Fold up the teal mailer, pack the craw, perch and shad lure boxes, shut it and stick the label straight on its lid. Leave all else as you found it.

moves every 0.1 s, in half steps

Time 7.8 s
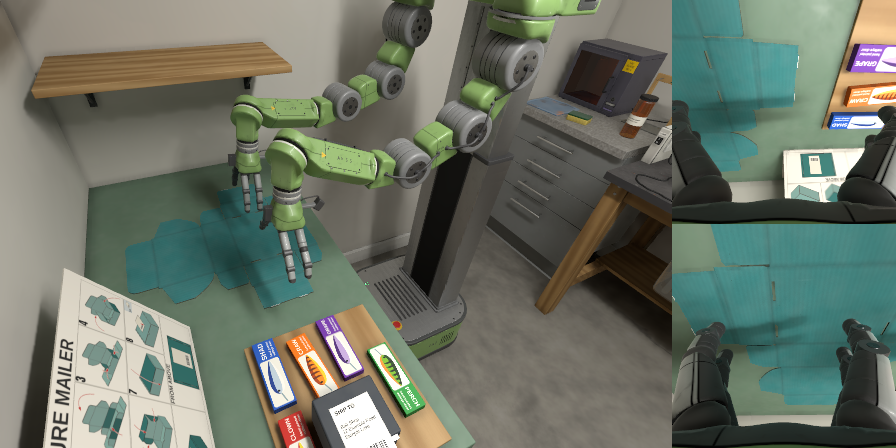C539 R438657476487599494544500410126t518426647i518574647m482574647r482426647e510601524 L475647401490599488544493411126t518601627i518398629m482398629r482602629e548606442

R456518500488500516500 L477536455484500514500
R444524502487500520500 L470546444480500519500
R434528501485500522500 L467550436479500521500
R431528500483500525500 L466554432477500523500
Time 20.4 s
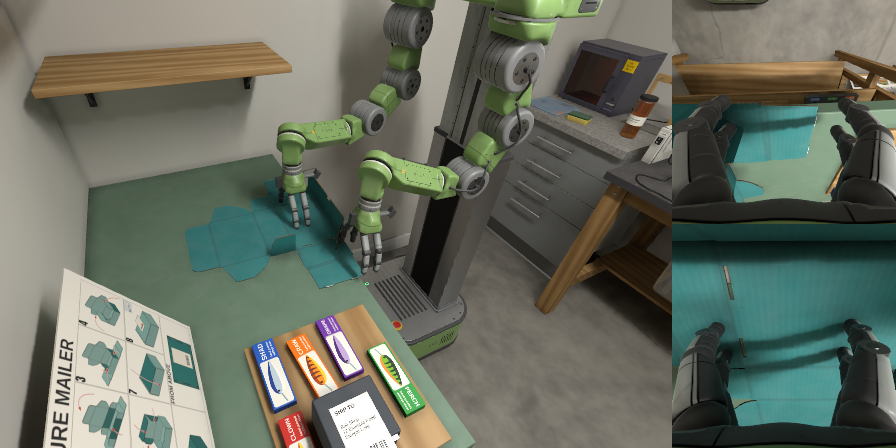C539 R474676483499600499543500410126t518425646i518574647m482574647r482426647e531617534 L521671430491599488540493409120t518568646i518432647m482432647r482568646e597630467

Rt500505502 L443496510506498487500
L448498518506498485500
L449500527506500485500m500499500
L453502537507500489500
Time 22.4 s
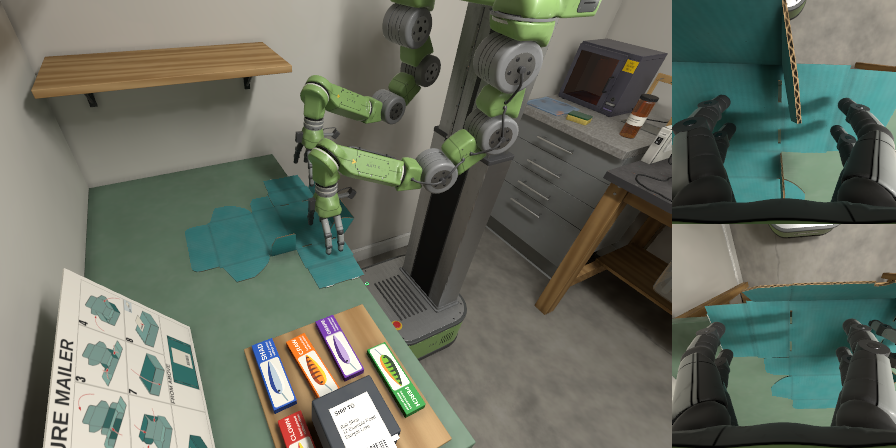C539 R486652509490599495541500409126t518426647i518574647m482573647r482426647e550614552 L500671449500600500541500409120t518568646i518432646m482432647r482568646e574623463

R530504595497500508500
R524506583497500508500
R519508564499502506500
R514506544501502504500
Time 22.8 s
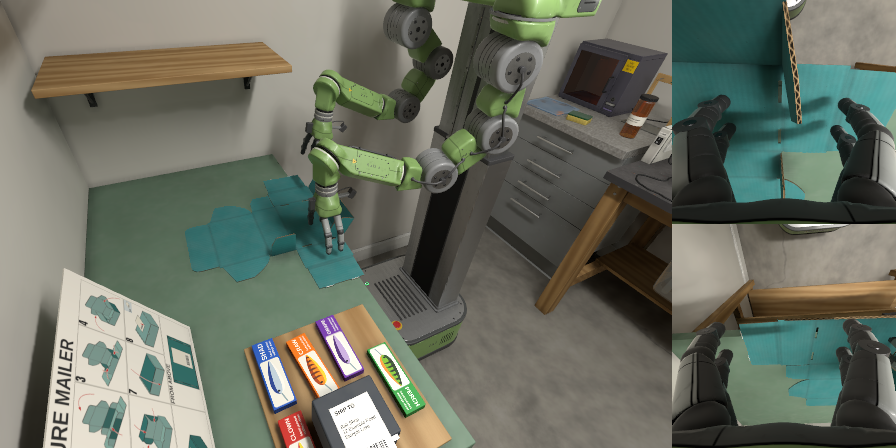C539 R490653525484599492540499408126t518426647i518574647m482573647r482426646e565616561 L500670449500600500541500409120t518568646i518432646m482432647r482568646e574623463

R510502525
hold
hold
hold
hold
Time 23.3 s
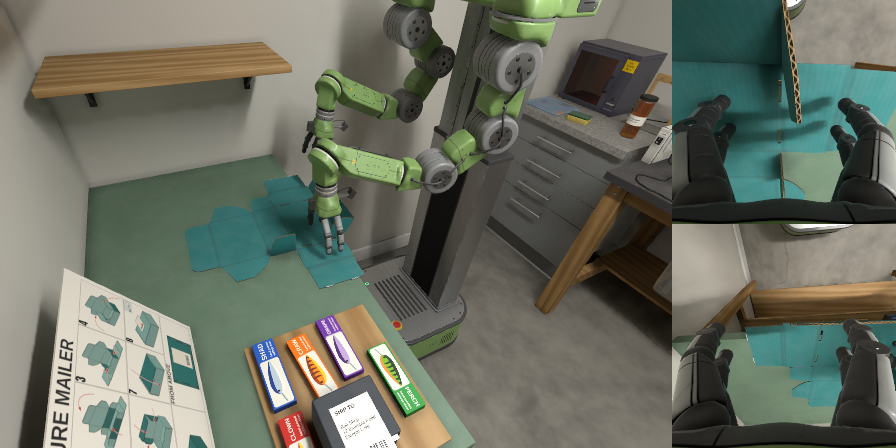C539 R490653527484598493540500408126t518426647i518574647m482573647r482426646e567616562 L500671449500600500541500409120t518568646i518432646m482432647r482568646e574623463

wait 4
Lt500502500i500498500m500498500r500502500
L504498499t500504500i500496500m500496500r500504500
Lt500505500i500495500m500495500r500505500
Lr500504500
hold
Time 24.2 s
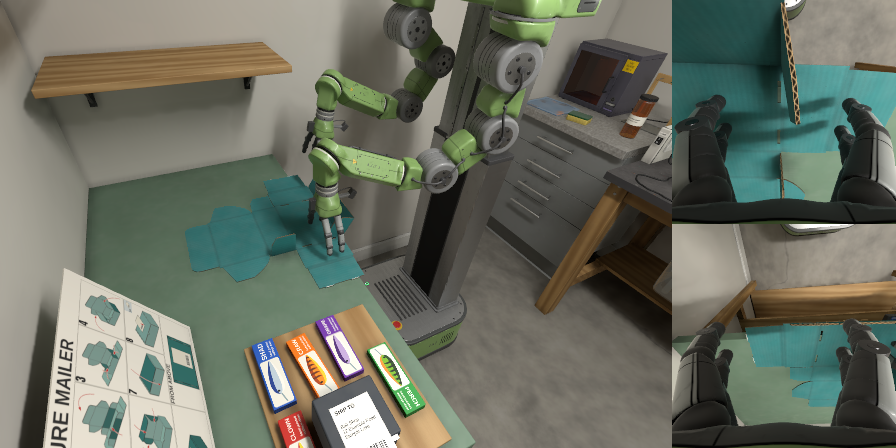C539 R491653527484599493540500408126t518426647i518574647m482573647r482426646e567616562 L500670449500600500541500409126t518574646i518426646m482426647r482574646e574623463

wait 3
Rt500498499i500502499m500502499r500498499
Rt500491495i500509495m500510495r500491495
Rt500482488i500519489m500519489r500481489
Rt500477484i500524485m500524485r500476485
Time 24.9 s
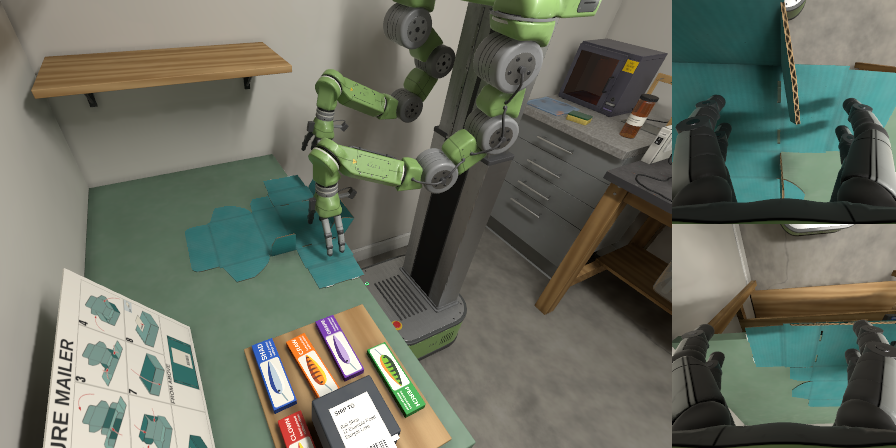C539 R491653527484599493540500408126t518412638i518587640m482587640r482413639e567616562 L500670449500600500541500409126t518574646i518426646m482426647r482574646e574623463

Rt500482486i500519487m500520487r500480487
Rt500491492m500511491
Rm500504496
Ri500502498
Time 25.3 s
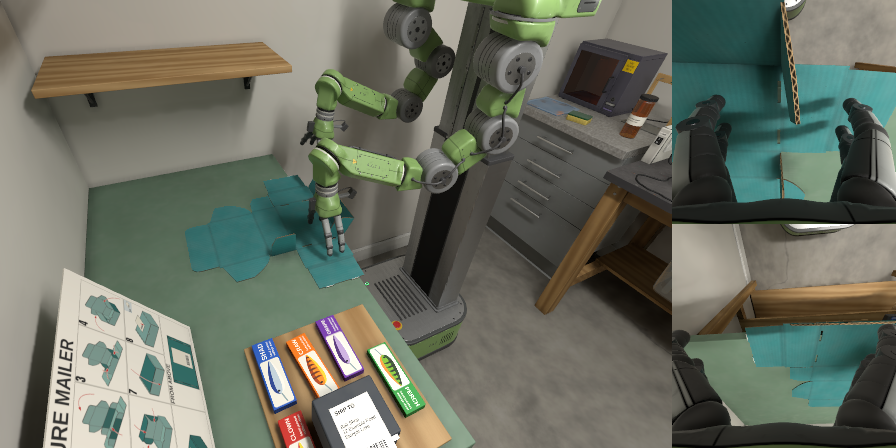C539 R491653527484599493540500408126t518399627i518602629m482600632r482398629e567616562 L500670449500600500541500409126t518574646i518426646m482426647r482574646e574623463

hold
R503502508t500505504i500494503m500497500r500506503 L509506505
R505504523504500501500t500511509i500488508m500491504r500512507e517494506 L522518511
R508504525505500503500t500511509i500487508r500512507e517494506 L524520513e525518507
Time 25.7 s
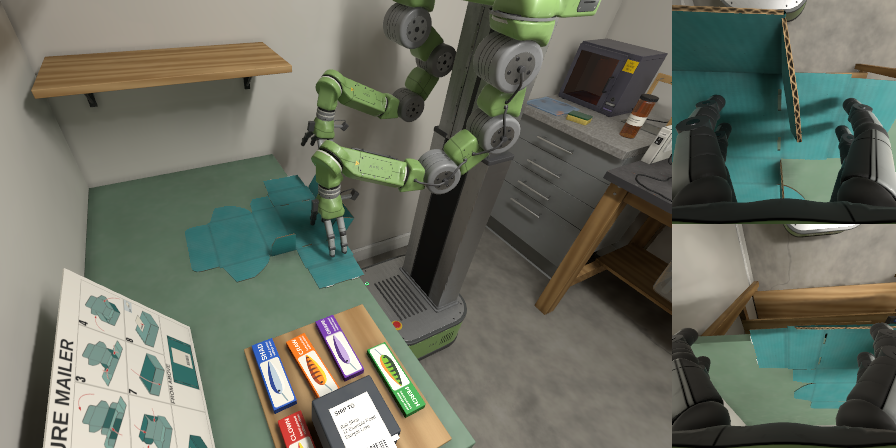C539 R491654530484599495540502408126t518407634i518594634m482592636r482406634e569615562 L503673450500600500541500409126t518574646i518426646m482426647r482574646e576624464

R506502513t500512509i500488508m500493503r500511507e506508501 L515510508e510510503
Rt500505504i500493505m500492505r500509506e496520499 Le504508501
R504506512504500501500t500507505i500491506m500488508r500512508e502520500 L502508500e498498500
R511520533506500501500t500510506i500488507m500489507r500512507 L502524500
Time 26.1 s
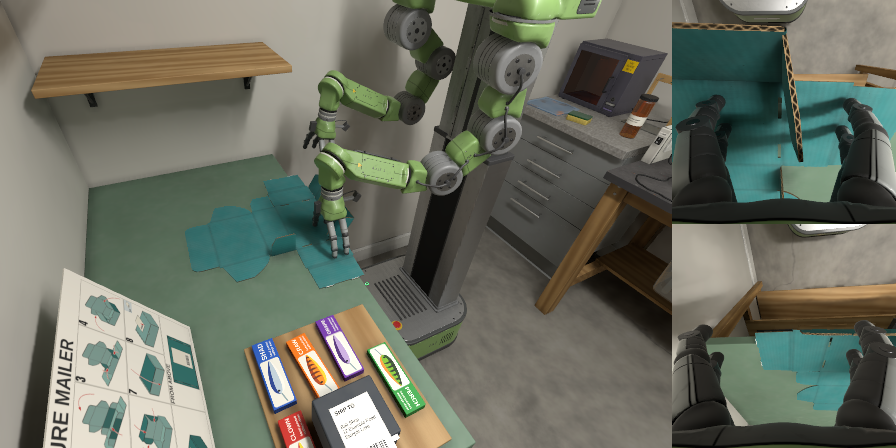C539 R492656533482598497540504409126t518417641i518582642m482582642r482419643e570618562 L504675451501600500541500409126t518574646i518426646m482426647r482574646e578625464

R518534540507500503500t500511507i500487506m500488506r500512506 L504526501
R525550531t500510504i500488503m500488503r500511503 L505514503
R512556512t500508502i500497501m500496502r500503501
R485550496t500506500i500497500m500496500r500504500 Lt500499501r500499501
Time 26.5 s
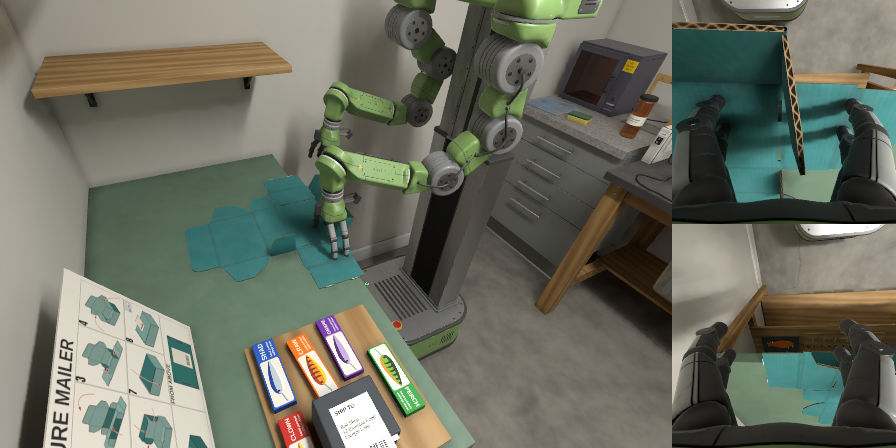C539 R494666538481598499540507409125t518430647i518571646m482571647r482429647e577621564 L504676451499600500541500409126t518575646i518426646m482426646r482575646e578626464

R461536483t501500500i500488503m500488503r500511503
R448524475t500495500i500497500m500498500r500502500
R443512470t500501500m500501499 Li500500501r500498501
R443502466502500500500t500510502i500491501m500490501r500509501 Lt500498501
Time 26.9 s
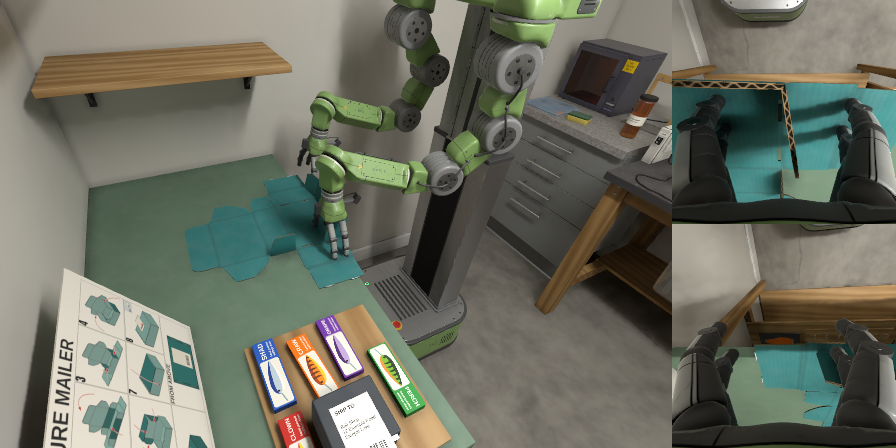C539 R483671533482598499540507409120t519430647i518566647m482566647r482434647e567625561 L503676451499600500541500409126t518575646i518426647m482426647r482575646e578626464

R450496461503500495500t500521503i500472503m500472503r500528503
R460494457505500489500t500499499i500504499m500504499r500497499 Lr500498501
R469494456504502487500m500516497
R477496453506502485500m500523495 Lt500498501
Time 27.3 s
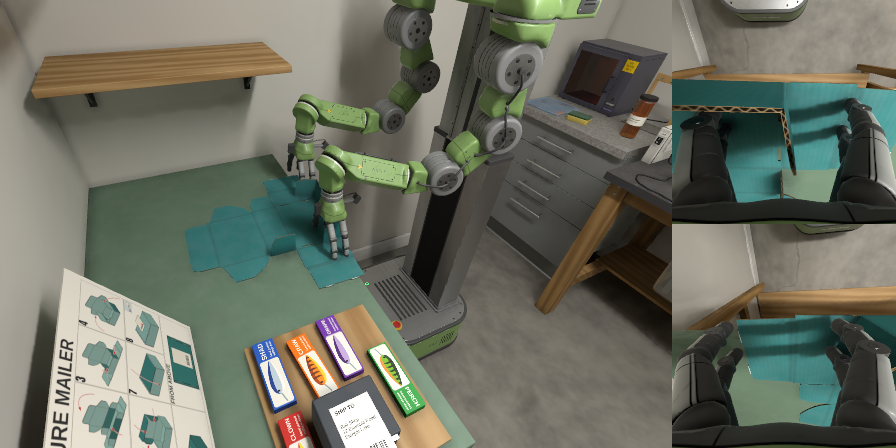C539 R475670524489599503540507409115t519433647i518564648m482564648r482436648e552624555 L503676451500600500541500409126t518575647i518426647m482426647r482575647e578626464

R484498448506500485500m500515495r500493498 Lr500497501
R492502443504500487500m500510496
R504504443505500489500m500504499 Li500500499
R519506447505502489500m500496502 Lt500497500
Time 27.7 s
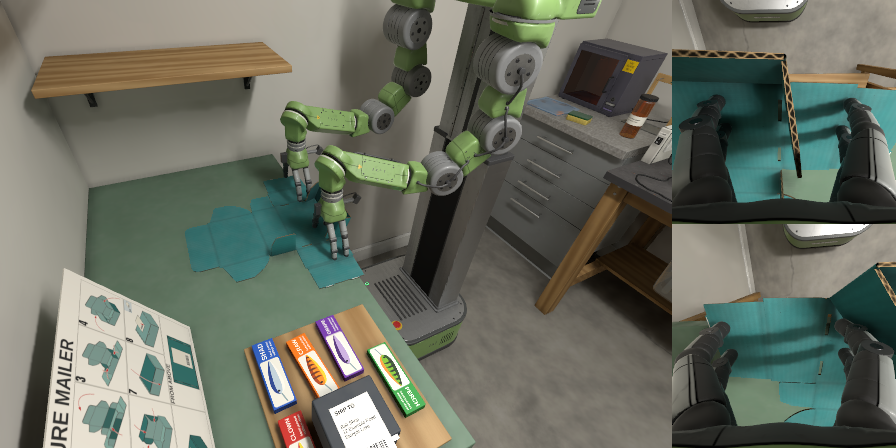C539 R475671512499600508541507409118t519432647i518565647m482575644r482432647e541621547 L503676451500600500541500409126t518575647i518426647m482426647r482575646e578626464

R530508455505502489500i500504499m500493502
R533510465503500492500m500494502
R518506487i500504499 Lr500497501
R490500514498500502500i500504499 Lt500497502i500500501
